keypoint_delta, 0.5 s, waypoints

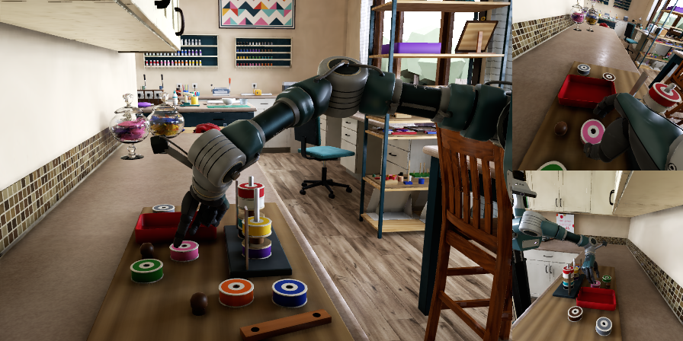R -139 306 806, -40 91 6, 15 0 99, 56, tips 15 10 124, 24 81 125, 7 82 126, -10 43 56, -22 42 51. Base. Camera 366, 0 22 98, 100 0 0

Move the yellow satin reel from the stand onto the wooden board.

R562402497508501476492502502t500495500i499506500m500507500r500499509l501498505 B500500500
